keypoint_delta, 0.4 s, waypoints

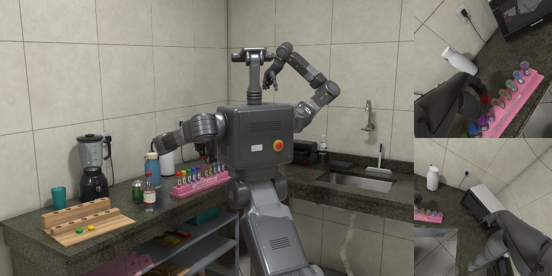R 339 143 2080, 0 100 0, -40 0 92, 96, tips 15 -12 123, 21 106 124, 4 106 125, -13 107 122, -28 104 102. L -19 511 2053, -1 100 -1, 49 0 -87, 19, tips 15 -29 124, 24 -63 125, 6 -64 125, -10 -43 56, -22 -42 51. Base. Camera 681, 0 19 98, 100 1 0

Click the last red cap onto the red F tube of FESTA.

R499500499 L501510501494500514509500489t501492498i499503499m500505498r500500500l501501500 B500500500
